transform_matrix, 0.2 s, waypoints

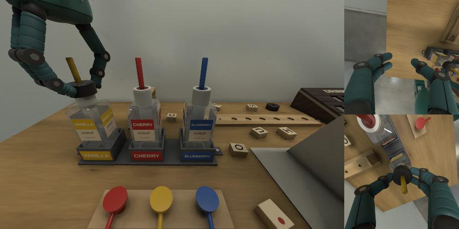R 393 158 167, -4 3 -100, -91 42 5, 33, tips 0 -25 145, 12 25 146, -12 25 146. L 440 367 260, 0 0 -100, 8 -100 0, 40, tips 0 29 145, 12 -28 147, -12 -28 146. Base. Head 0 30. Camera 192 0 218, 87 0 -50, 0 -100 0
right matrix: -0.417 -0.908 -0.045 0.393 -0.909 0.416 0.034 0.158 -0.012 0.055 -0.998 0.167; gripper: 0.033; thumb: 0.000 -0.025 0.145; index: 0.012 0.025 0.146; middle: -0.012 0.025 0.146
left matrix: 0.997 0.077 0.004 0.440 0.077 -0.997 0.000 0.367 0.004 0.001 -1.000 0.260; gripper: 0.040; thumb: 0.000 0.029 0.145; index: 0.012 -0.028 0.147; middle: -0.012 -0.028 0.146
base: 0.000 0.000 0.000
head: 0.000 0.519

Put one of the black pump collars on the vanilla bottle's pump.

right matrix: -0.789 -0.613 -0.033 0.391 -0.614 0.787 0.053 0.159 -0.007 0.062 -0.998 0.164; gripper: 0.018; thumb: 0.000 -0.004 0.137; index: 0.012 0.009 0.141; middle: -0.012 0.009 0.141
left matrix: 0.997 0.077 0.003 0.441 0.077 -0.997 0.000 0.368 0.003 0.001 -1.000 0.258; middle: -0.012 -0.029 0.146
head: -0.002 0.519
